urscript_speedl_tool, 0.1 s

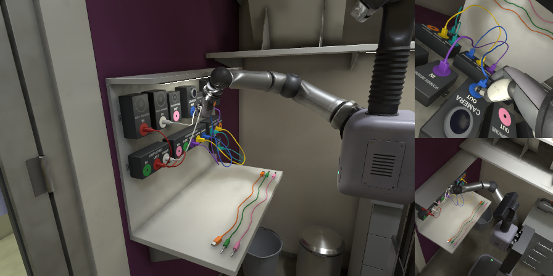R -52 178 955, -69 17 71, 18 98 -7, 0, tips 18 39 102, 12 54 107, 6 38 53, -9 36 47. Base. Camera 534, -1 30 96, 100 4 0

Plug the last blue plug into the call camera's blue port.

speedl(in_tool([0.004, 0.005, -0.015, 0.00, 0.00, 0.00]), a=5)
rq_move(255)
set_thumb([0.000, 0.000, 0.000])
set_index([0.000, 0.000, 0.000])
set_middle([0.000, 0.000, 0.000])
set_ring([0.000, 0.000, 0.000])
set_base([0.000, 0.000, 0.00])
